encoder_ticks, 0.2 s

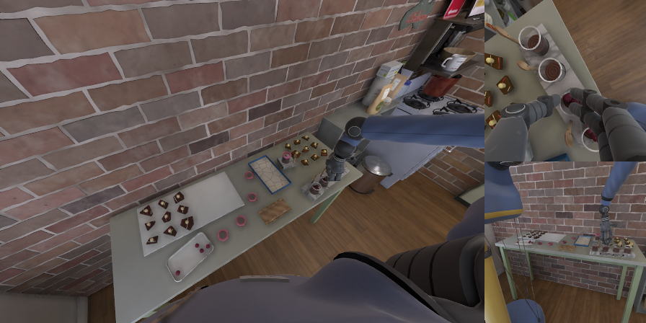R joints 93 75 -123 110 -62 -22 -45, 597 -617 108, 13 -19 -97, -97 20 -16, 14, tips 0 -19 177, 15 18 178, -15 18 179. Torso joints 920. Base. Camera 132 -26 883, 64 -12 -76, -19 -98 -1
3111,2900,654,3298,1344,1794,1538,14,0,-19,177,15,18,178,-15,18,179,920,0,0,2048

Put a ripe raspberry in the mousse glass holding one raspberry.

3127,2916,664,3306,1323,1833,1448,15,0,-19,177,15,18,178,-15,18,178,920,0,0,2048
